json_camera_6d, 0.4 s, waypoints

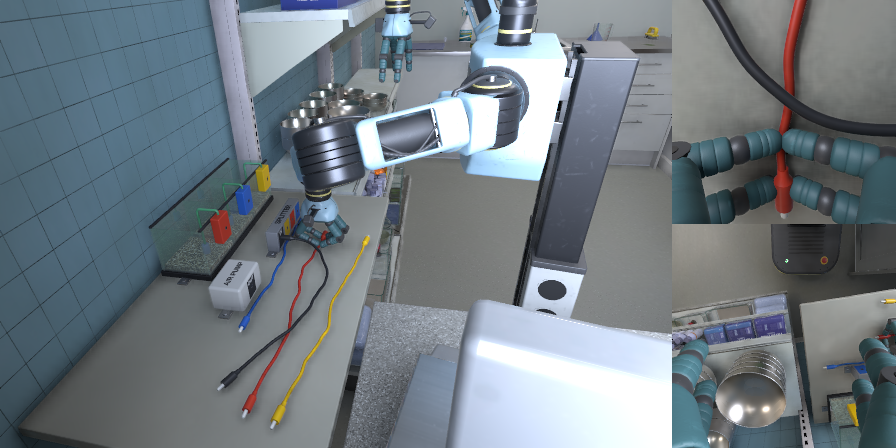R 152 -386 1062, 5 86 51, -36 49 -79, 112, tips 19 -66 131, 19 66 131, -19 66 131, -19 -66 131. L -34 54 1016, 4 87 49, -96 -10 25, 0, tips 19 6 108, 19 -8 107, -19 -11 106, -19 11 106. Base. Camera 1465, -5 -86 -51
{"right": {"position": [0.152, -0.386, 1.062], "rotation": [0.932, 0.145, -0.332, -0.359, 0.493, -0.793], "gripper": 0.112, "thumb": [0.019, -0.066, 0.131], "index": [0.019, 0.066, 0.131], "middle": [-0.019, 0.066, 0.131], "ring": [-0.019, -0.066, 0.131]}, "left": {"position": [-0.034, 0.054, 1.016], "rotation": [-0.266, 0.481, -0.836, -0.963, -0.096, 0.251], "gripper": 0.000, "thumb": [0.019, 0.006, 0.108], "index": [0.019, -0.008, 0.107], "middle": [-0.019, -0.011, 0.106], "ring": [-0.019, 0.011, 0.106]}, "base": [0.000, 0.000, 0.000]}

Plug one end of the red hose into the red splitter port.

{"right": {"position": [0.151, -0.386, 1.062], "rotation": [0.932, 0.144, -0.333, -0.359, 0.493, -0.792], "gripper": 0.112, "thumb": [0.019, -0.066, 0.131], "index": [0.019, 0.066, 0.131], "middle": [-0.019, 0.066, 0.131], "ring": [-0.019, -0.066, 0.131]}, "left": {"position": [-0.036, 0.036, 1.007], "rotation": [-0.244, 0.482, -0.841, -0.969, -0.083, 0.234], "gripper": 0.000, "thumb": [0.019, -0.007, 0.095], "index": [0.019, 0.011, 0.088], "middle": [-0.019, 0.008, 0.090], "ring": [-0.019, -0.008, 0.090]}, "base": [0.000, 0.000, 0.000]}
